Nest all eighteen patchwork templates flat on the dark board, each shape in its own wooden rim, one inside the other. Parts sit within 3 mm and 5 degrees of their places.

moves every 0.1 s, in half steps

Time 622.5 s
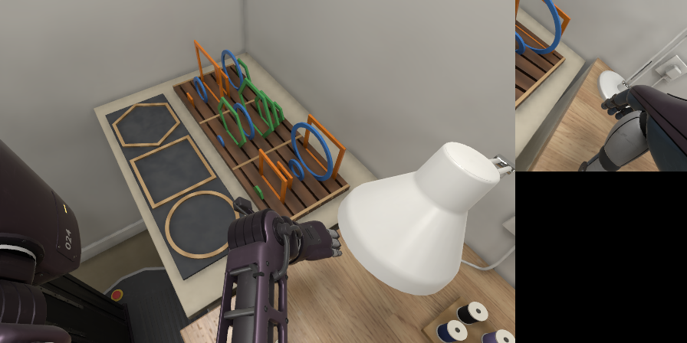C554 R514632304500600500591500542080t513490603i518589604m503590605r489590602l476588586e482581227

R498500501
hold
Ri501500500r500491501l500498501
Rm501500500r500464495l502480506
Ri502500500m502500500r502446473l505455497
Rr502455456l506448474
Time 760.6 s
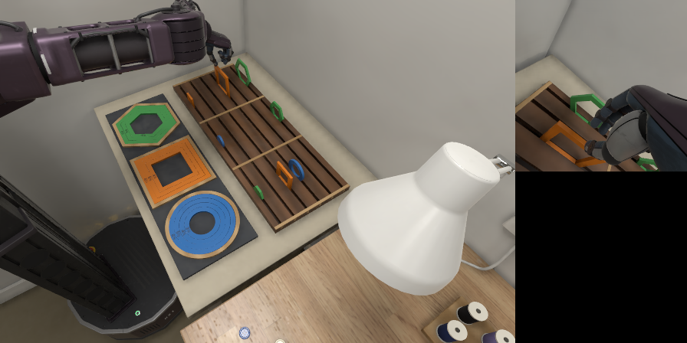C554 R464642461499600499585501552015t513525605i520553606m505553605r492534555l482533550e457576385

hold
R496512500501500498500
R495536496501498498500
R495546496501498498500t500505500i500494500m500495500
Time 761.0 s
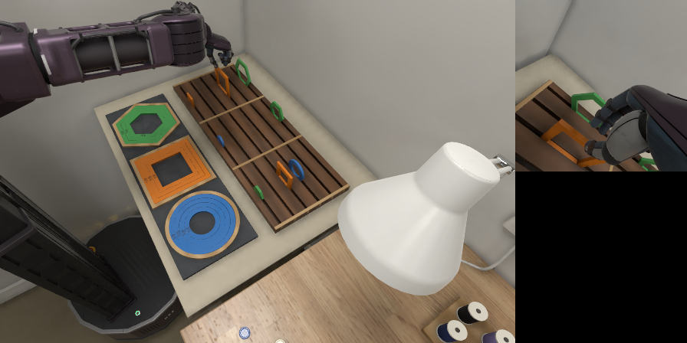C554 R463645461500600500585500552015t513525605i520553606m505553605r492534555l482533550e456578385

R497534497
R496516499t500505500i500494500m500495500
Rt500505500i500493500m500495500
R496500500t500505500m500495500
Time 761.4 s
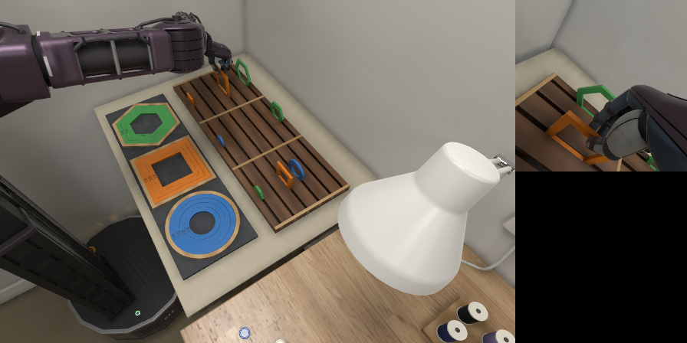C554 R463650461500600500585500553005t513530605i520547606m505547606r492534555l482533550e455581385

Rt499500500i500498499m500494500
R497498501t500505498i499496498m500499499
R497494501t501511496i498495498m500498498r500500498l500500498
R498480499t502517494i499495498m500497497l501500498
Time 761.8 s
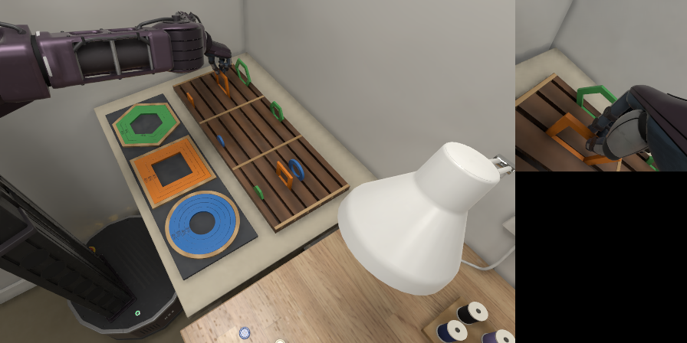C554 R463650461500600500585500553003t513528605i520543606m505545606r492534555l482533550e455581386

R496462499r500500497
R496460499i499495498l501501498e508476495
Rt501514495r500500498l501500498e504480500
R496492500t503514495r500500498
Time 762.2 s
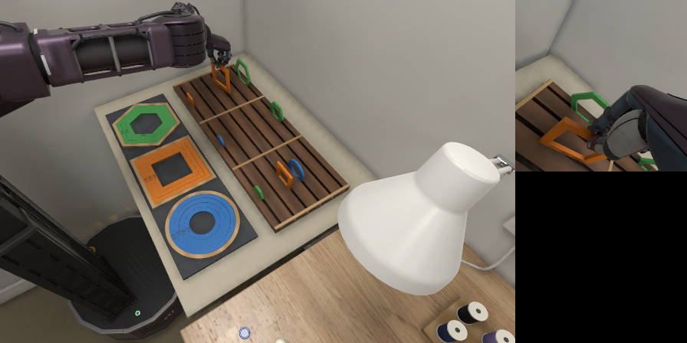C554 R463644461501600500585499553002t512530605i520543606m506546605r492534552l483533548e457577385

Ri499496498m499495497r500500498l500500498
hold
Rr500500498l500500498
R498498499
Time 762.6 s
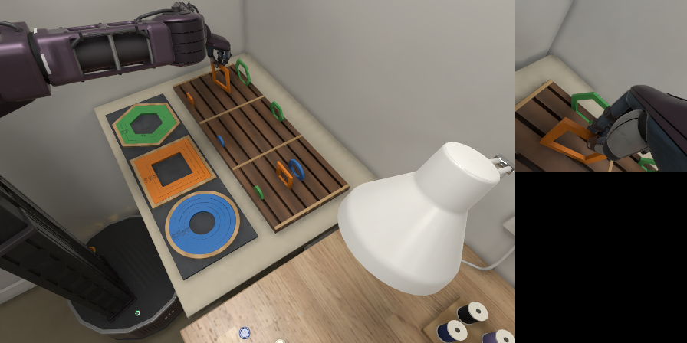C554 R463643461500600500585500553002t512530605i520543606m505546605r492533550l482533545e457577385

R498498499
Rt504514495m500495498r500501498l500501499
R496498499
hold
hold
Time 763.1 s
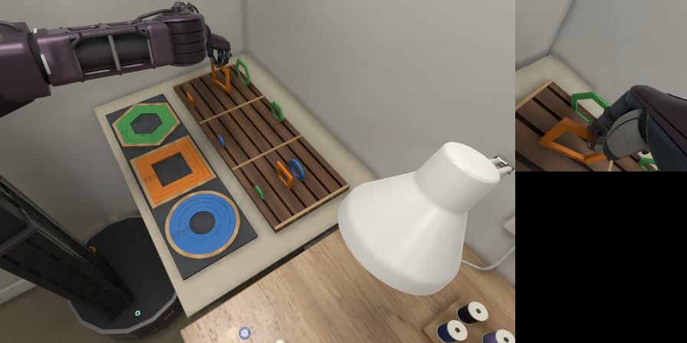C554 R463643461500600500585500553002t512530605i520543606m506546605r492534548l482534544e457577385

hold
R493480484497496503500
R485464466490492509500
R476462435485488516500
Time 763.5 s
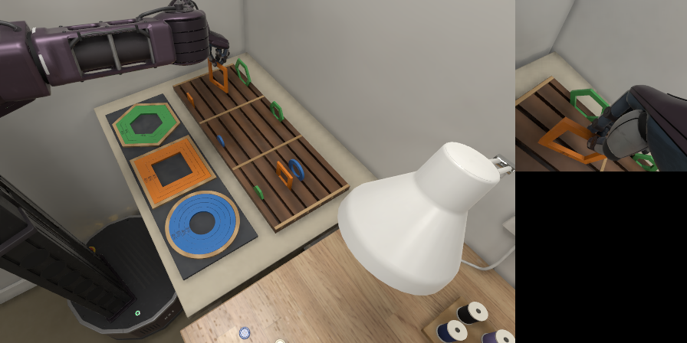C554 R462639456497600496583505556002t512530604i520543606m506546605r492534548l482534544e459574382

R466474412480484518500e535468437
R462486395477480521500t505514495r500501499l500501499e534454436
R459496392477480521500e527460435
R459504392476482523500e524476434
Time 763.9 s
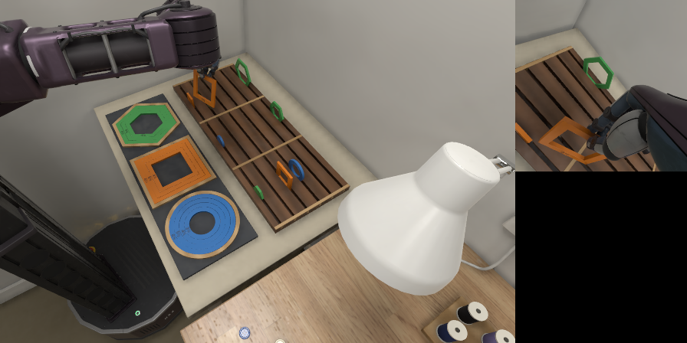C554 R454637436485597481573524564002t513530605i520543606m506546605r492535547l482535543e465567370

R459510392476482523500
R459516392476480523500
R460516392476480523500
R459522392476482523500
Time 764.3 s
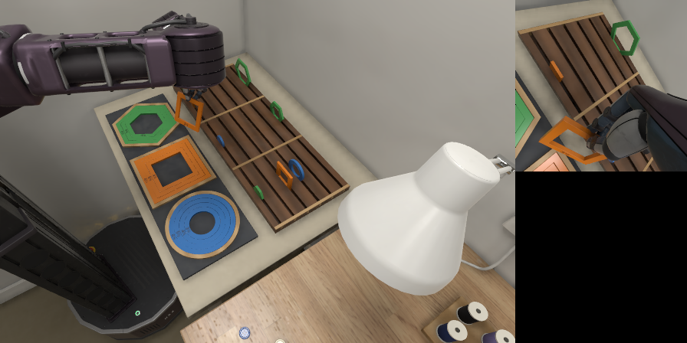C554 R446640414474590465560543567002t513530605i520543606m506546605r492535547l482535543e469567356

R459526392476482523500e505506442
R460532394477480521500e503506449
R462536399477480521500
R467538420480484518500
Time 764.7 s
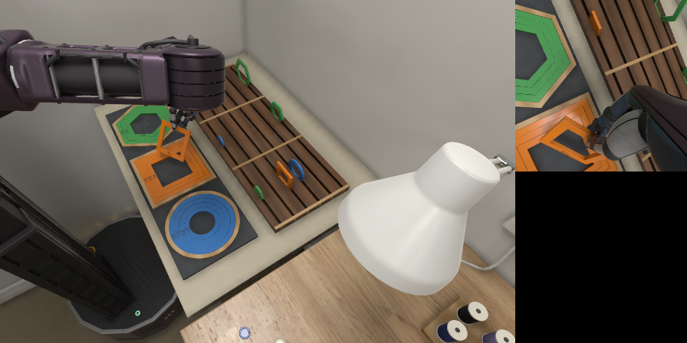C554 R438646393468579448544561566002t513530605i520543606m506546605r492535547l482535543e470568345

R477536444484490513500
R487522472491494507500
hold
hold
R497500501
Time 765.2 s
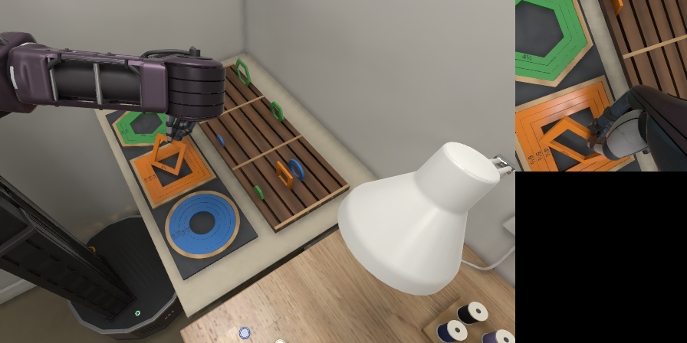C554 R436650388466575443538566564002t513530605i521543606m506546605r492535547l482535543e469571343

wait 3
R497500501
hold
R497500501
R497500501
hold
hold
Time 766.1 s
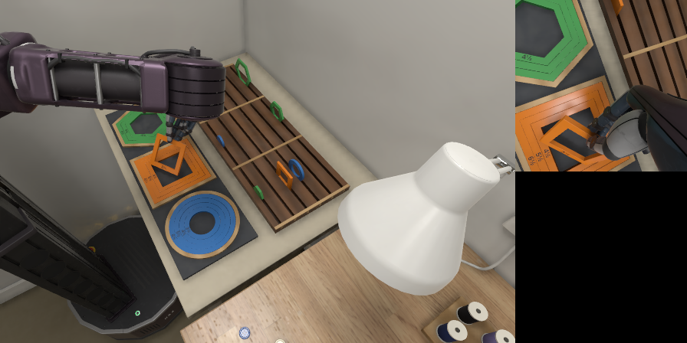C554 R436650388466575443538566564002t513530604i521543606m506546605r492535547l482535543e469571343

R500510504496512494500
R502520507492522486500
R502522507492518488500
R501516503496510494500
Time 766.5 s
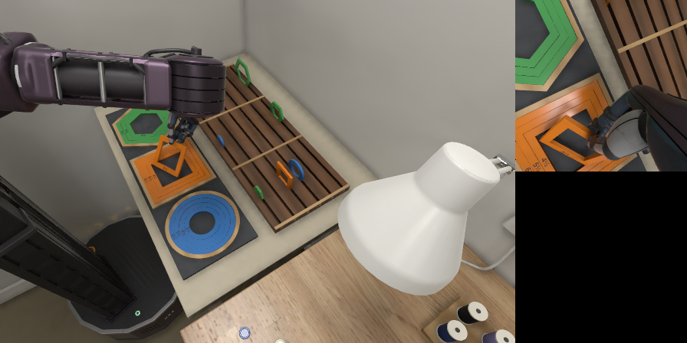C554 R437653389465575443549566557002t513530604i521543606m506546605r492535547l482535543e469573346

R500510494498514499500
R502506484500526500500
R504502480500532500500t505514495r499501500
R502500479501534498500
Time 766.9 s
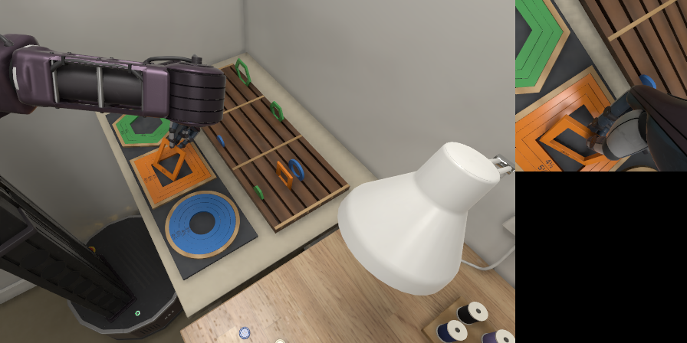C554 R437654386457574449556566549002t513530604i521544606m506546605r492535547l482535543e469574343

R502500479500536500500
R501500477500536500500
R501498477500536500500
R500502478500532500500
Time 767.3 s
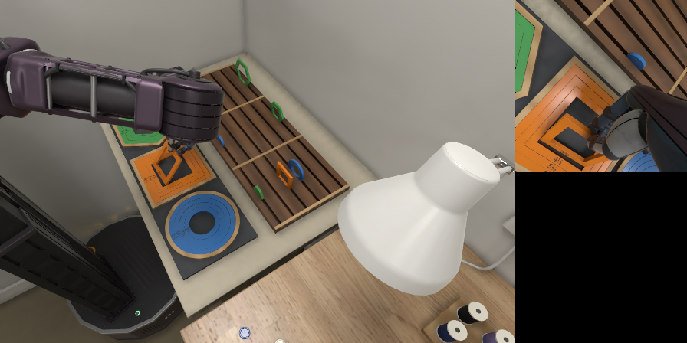C554 R438655382446575461567566534002t514530605i521544606m506546605r491536547l482535543e468574335

R507520492500520500500
R515540506500508500500t503511496i499498499m499496498e500510511
R516546513t501504499i500499499m500499499
R510540508t500498500i500501500m500501500
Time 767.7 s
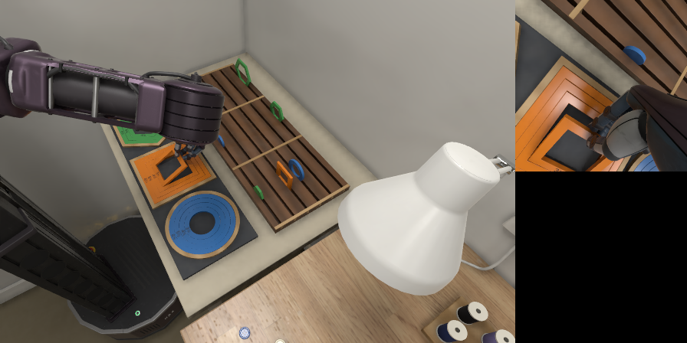C554 R441662383442574466570566527003t513530604i521545606m505547606r491536547l482535543e468576336

R501526503502500494500t501496500i500505501m500502499
R496514499505498487500t501495500m500504499
R494508498511498476500t500494500i499511499m500507500r500500501l500499503
R496506499514496469500t499494500i500512498r500498505
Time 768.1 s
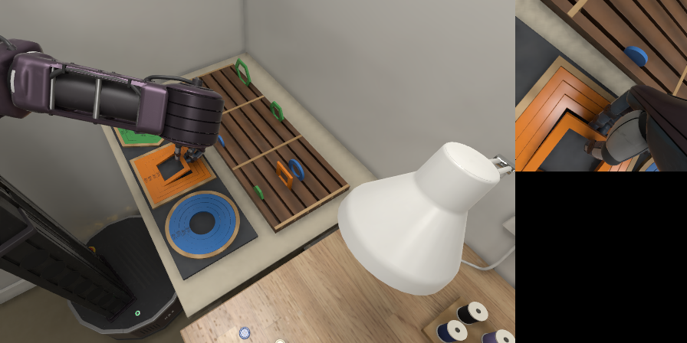C554 R441665382451582469576557531015t513524605i520550607m506552605r491536548l482534544e468579336

R499502502518496464500t499498500i499508497m500503500r500499504l501498505
R500500504518496464500t499502500i500502499r501497504l500500503
R497498503512498475500t500504500m500499500r501498503l500500502
R494500500507500488500t500503500i500497501r500499503l500500501
